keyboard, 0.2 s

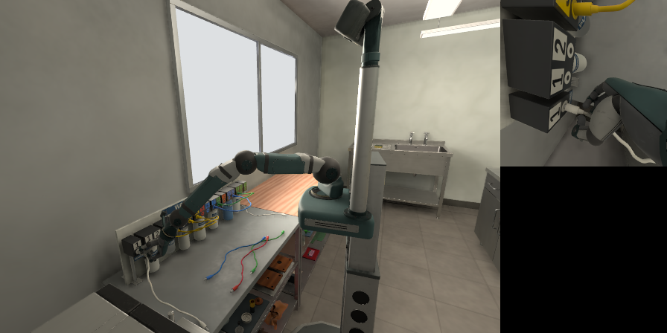R -479 595 865, -90 28 -32, 18 93 31, 9, tips 17 30 106, 18 64 107, 7 43 72. Base. Camera 768, -1 25 97, 100 4 0

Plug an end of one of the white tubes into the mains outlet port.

> x4 thumb 1 5 0 index 0 -4 0
